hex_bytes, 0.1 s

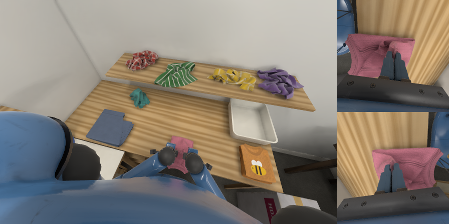R 135 728 189, 11 91 41, -22 42 -88, 7. L 17 728 220, 10 91 41, 23 -42 88, 7. Base. Camera 1610, 0 82 57, 100 0 0

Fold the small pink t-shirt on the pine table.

80187284C7CE802801ED980478E84B832801800F12800800800
